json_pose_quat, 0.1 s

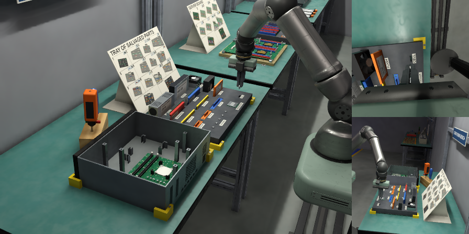R 470 -331 104, 0 0 -100, -100 3 0, 2. Base. Camera 92 1221 800, 35 -80 -49, -91 -42 3
{"arm": {"position": [0.470, -0.331, 0.104], "rotation": [0.000, -0.697, 0.717, 0.002], "gripper": 0.002}, "base": [0.000, 0.000, 0.000]}

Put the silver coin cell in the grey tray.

{"arm": {"position": [0.468, -0.339, 0.079], "rotation": [0.000, -0.697, 0.717, 0.000], "gripper": 0.000}}
